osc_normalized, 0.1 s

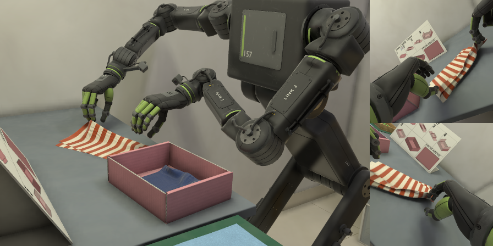R 437 -327 55, 21 19 -96, 92 30 26, 28, tips 15 25 124, 24 68 126, 6 68 125, -10 40 66, -21 39 60. L 383 -129 66, 48 -4 -88, -88 -3 -48, 36, tips 15 -21 124, 21 -72 125, 4 -73 125, -12 -73 122, -28 -75 109. Base. Camera 888 835 438, -53 -79 -31, -84 54 3

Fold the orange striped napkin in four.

[-0.013, -0.003, -0.029, 0.000, 0.000, 0.000, 0.40, 0.000, 0.000, 0.000, 0.000, 0.000, 0.000, 0.000, 0.000, 0.000, 0.000, 0.000, 0.000, 0.000, 0.000, 0.000, 0.014, -0.030, 0.007, 0.041, 0.036, -0.083, 0.25, 0.000, 0.000, 0.000, 0.000, 0.000, 0.000, 0.000, 0.000, 0.000, 0.000, 0.000, 0.000, 0.000, 0.000, 0.000, 0.000, 0.000, 0.000]
